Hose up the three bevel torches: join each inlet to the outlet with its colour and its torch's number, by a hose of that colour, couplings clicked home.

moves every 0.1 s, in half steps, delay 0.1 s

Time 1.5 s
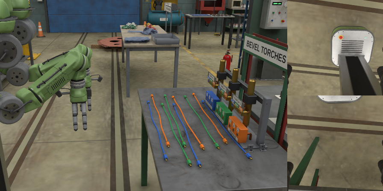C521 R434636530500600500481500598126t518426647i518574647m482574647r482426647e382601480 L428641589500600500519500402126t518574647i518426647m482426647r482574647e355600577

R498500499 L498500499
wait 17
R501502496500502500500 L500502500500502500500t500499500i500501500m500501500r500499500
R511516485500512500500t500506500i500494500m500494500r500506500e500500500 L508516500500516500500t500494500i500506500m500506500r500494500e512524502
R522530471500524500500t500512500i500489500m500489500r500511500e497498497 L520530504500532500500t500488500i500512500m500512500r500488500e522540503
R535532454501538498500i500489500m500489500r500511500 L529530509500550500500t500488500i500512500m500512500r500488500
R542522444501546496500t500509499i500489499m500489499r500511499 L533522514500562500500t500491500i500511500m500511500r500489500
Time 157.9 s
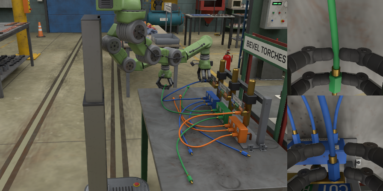C521 R599646694504600501491500600024t519480631i518519631m482519630r482480630e538593643 L542674740502600505407500537003t519511629i518491629m482488628r482514629e475619697

R455456482500504500500r500501500 L534468459500556500500i500524484
R428464457500512500500 L534470458500556502500
R425480424500520502500 L533470456498556502500
R451494392500524502500e450528431 L533468456498556500500e515498505
R476504371497526503500 L533466456500558500500e525498506
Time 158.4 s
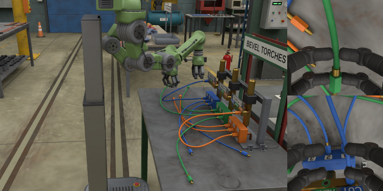C521 R586638684505600501500499600023t519481630i518519630m482519630r482481631e529599636 L551667729503600503436500577003t519511629i518491629m482488628r482514629e478617698

R489510366497526503500 L534464458500558500500
R496512366497528503500 L533464462500556502500
R496512366498528502500 L531462464498556502500
R494508365498528502500 L533450456498546500500
R492508365498526502500 L537434445500528500500
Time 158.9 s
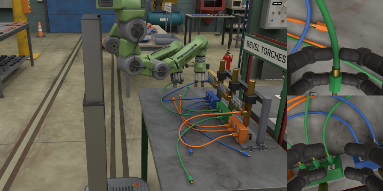C521 R584640650505600500523499597023t519481630i518519630m482519630r482481631e519605617 L560658719504600501482500598003t519511629i518491630m482488628r482514629e485615699

R492508365498526502500 L542430425500512500500i500524483
R494510365498528502500 L542438407500504500500
R494510365498528502500 L538456394
R492510365498526502500 L532476384
R490510364498526502500 L525492379
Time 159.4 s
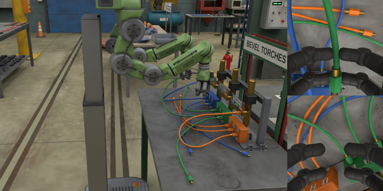C521 R583642613504600499547499588023t519481630i518519630m482519630r482481631e509608602 L571643694504600502490499600003t519511629i518491630m482488628r482514629e496605696

R485510365498528502500 L522500378
R479508366498528502500 L520502377
R476506370496526501500 L520502377
R474508369496526501500 L520502377
R472508369498528502500 L522502378
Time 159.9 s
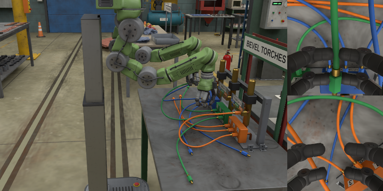C521 R579643583503600498564499576023t519481630i518519630m482519630r482481631e506609596 L577643666504600502490498600003t519511629i518491630m482488628r482514629e502602688

R470510368498528500500 L525504379
R468512370498526500500 L531504380
R463518375498526502500 L542506395
R458526378498528502500 L558508417
R451534380498528502500 L564510445
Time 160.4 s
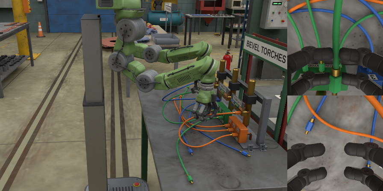C521 R570648547502600497582500557023t519481630i518519630m482519630r482481631e506611586 L587645634503600502490498600003t519511629i518491630m482488628r482514629e519595671

R448536384498526500500 L558508472
R446538387498526500500 L541506491
R443540389496528499500
R443544389496528501500
R445548391498526502500
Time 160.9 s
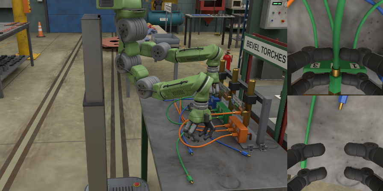C521 R558658518501600496593500536023t519481630i518519630m482519630r482481631e506616575 L596647630504600501490499600003t519511629i518491630m482488628r482514629e526591667

R449556398498526500500
R459568411498524500500 L500500502
R468570431498522500500
R478564452496518499500
R485544474496512499500
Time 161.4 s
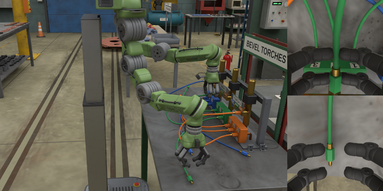C521 R549675497500600497598500517023t519481630i518519630m482519630r482481631e507618565 L596647630504600501490499600003t519511629i518491630m482488628r482514629e526592667

R492522490
hold
hold
hold
hold
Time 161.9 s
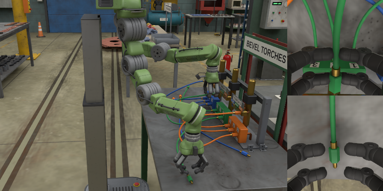C521 R548677496500600495599500515023t519481630i518519630m482519630r482481631e507619564 L596647630504600501490499600003t519511629i518491630m482488628r482514629e526592667

hold
R497498505 L497498503
hold
R499498506
hold
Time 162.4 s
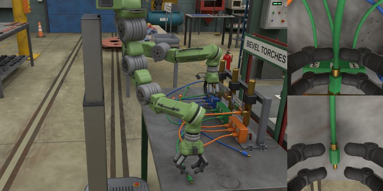C521 R548678496500600495599500515023t519481630i518519630m482519630r482481631e506619565 L596647630504600501490499600004t519511629i518491630m482488628r482514629e526592667

hold
R494506507 L503504503
R493516513500498500500 L508506502
R493524515500496500500 L510504502
R493524511498496500500 L510498502
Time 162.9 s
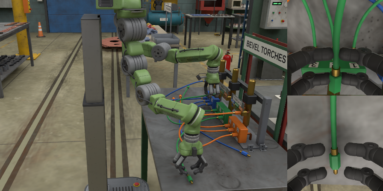C521 R547680498500600495599500516023t519481630i518519630m482519630r482481631e506620566 L598648630504600501490499600004t519511629i518491630m482488628r482514629e527592667

R494524507 L507500504
R497522503 L505498503
R498520502 L507496504
R498514502 L508498502
R498506502 L508498502
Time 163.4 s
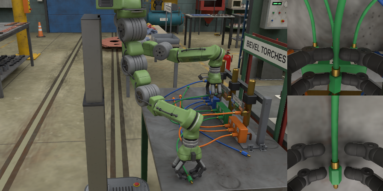C521 R547686499500600495598501517023t519481630i518519630m482519630r482481631e505622567 L600648631504600501490499600004t519511629i518491630m482488628r482514629e529590667

Ri500500501 L505498503
Rt500500501
hold
hold
R498504502t500504500i500496500m500495500r500505500 L506498501
L512498503
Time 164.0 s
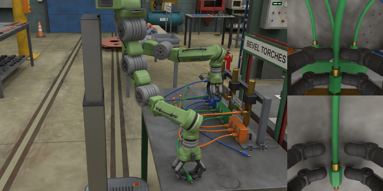C521 R547686499501600495599500517022t519481630i518519630m482519630r482481631e505622567 L601648631504600501490499600004t519511629i518491630m482488628r482514629e530590666

Rt500504500i500496500r500505500 L516496504
R500504502t500503501i500496501r500502500 L516498504
Ri500496501m500501500r500499500 L518496504
Rt500502501i500496501r500499500 L520498504
Rt500503501i500496501 L516498504
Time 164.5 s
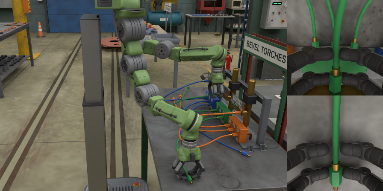C521 R546687498501600495599500517010t519487630i518513630m482517631r482484631e505622567 L604648631504600501491499600004t519511629i518491630m482488628r482514629e533588666

Ri500496501
Rt500503501i500496501 L507498504
R502506502500500500500t500503500i500495500 L502498502
R502506502i500498500 L500498502
Rt500504497i500491495m500491496r500510495 L498498502
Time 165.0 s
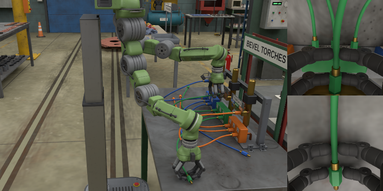C521 R547686498501600495598500517006t519489631i518510631m482517631r482483631e505621567 L604648631505600501490499600004t519511629i518491630m482488628r482514629e533588666

Rt500510493i500483489m500482490r500519489
Rt500515489i500477482m500476484r500525483
Ri500477484r500523485
Rt500514491m500478486r500522486
Rr500521487
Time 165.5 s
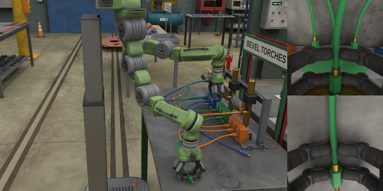C521 R547687498501600495598500517004t519490629i518509629m482515629r482487628e505622567 L604648631504600501490499600004t519511629i518491630m482488628r482514629e532588666

hold
hold
Rm500477485r500520488
hold
R497490503 Lt500487492i500521486m500518490r500480488
